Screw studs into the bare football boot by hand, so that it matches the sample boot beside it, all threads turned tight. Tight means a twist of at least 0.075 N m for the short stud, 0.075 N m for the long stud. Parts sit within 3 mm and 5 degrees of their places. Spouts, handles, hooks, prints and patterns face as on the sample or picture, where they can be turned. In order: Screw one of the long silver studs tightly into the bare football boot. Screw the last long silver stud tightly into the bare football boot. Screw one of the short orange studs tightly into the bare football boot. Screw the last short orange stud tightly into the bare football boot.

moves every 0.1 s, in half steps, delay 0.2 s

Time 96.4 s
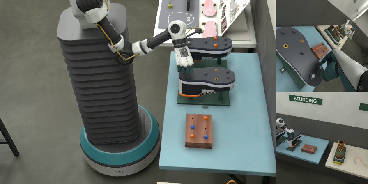C545 R535790565499600500532500405012t515528624i515565626m507544564r490542558l478541552e458781600

R500496503499398499500m500500502r500499505l501498503
R501496504499400499500m500500502r500500502l501499503
R501496504501402499500m500500502r500500502
R500496503503402500500m500500502
R500496503503402500500m500500502l500500501
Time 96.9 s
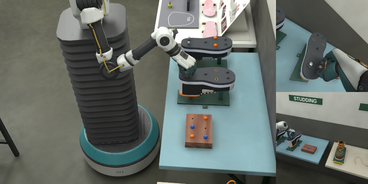C545 R535790565500600499595500470012t515528624i515566626m506543570r490540565l479538558e442780573

R500496503503398500500m500500502
R501496504503400500500m500500502
R503494503503402500500m500501502
R503496500501400501500
R503496500500396500500
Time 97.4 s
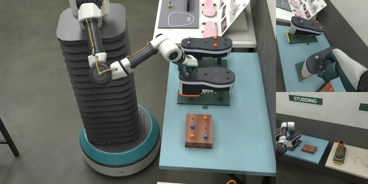C545 R534790565500600499582501557012t515528624i515566626m506543573r490540566l479539559e439759541

R501494504501416499500
R501494504501456499500
R499496501
hold
hold
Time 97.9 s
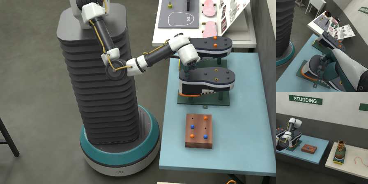C545 R535790565500600500521500598012t515528624i515566626m507544574r490540566l479539559e456760547

hold
R500498503499504501500t500504500i500494500
R500498503499506501500
R499498501500506500500t500504500i500493499
R499496501500508500500t500504500i501493499
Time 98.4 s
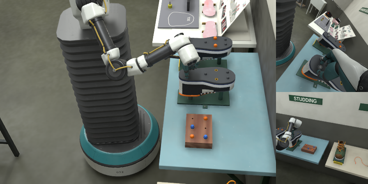C545 R535790565500600500522500598010t515529624i515565626m507544574r490540566l479539559e456760547

R499496501500512500500t500499500i500498499
R499498501500518500500t501506498i501493497m500500499r500500499l500501499
R500498500500534500500i501493498m500500497r500500497l500501498
R500498500500552500500t501506498
R497498500500572500500m500500497r500500497l501500498
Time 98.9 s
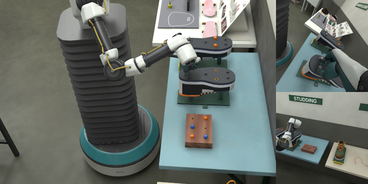C545 R535790565500600500532500595004t515532624i516559625m506544574r490540566l479539559e454759546

R497500500500588500500t501505499m500500497r500501498
R499500501499596499500
R499500501499596499500i501493498l500501499
R499500501500598500500t501505499i502492498r500500499
R499500501499598501500t501507498i502490497m500500499l500501499
